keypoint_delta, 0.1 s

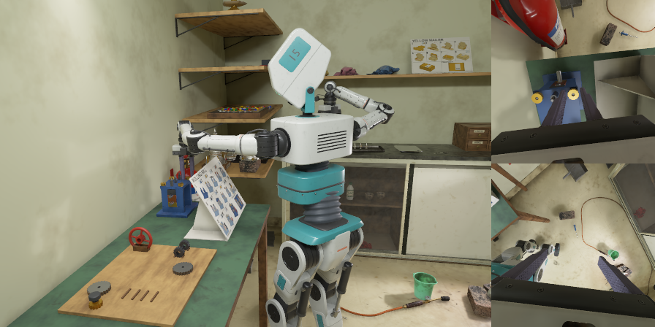R 443 320 1868, 0 100 0, 81 0 58, 128. L -308 491 1714, 0 100 0, 99 0 -15, 36. Base. Camera 659, -1 24 97, 100 2 0

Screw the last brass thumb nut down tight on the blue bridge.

R500500500 L500500499499500528503500475 B500500500
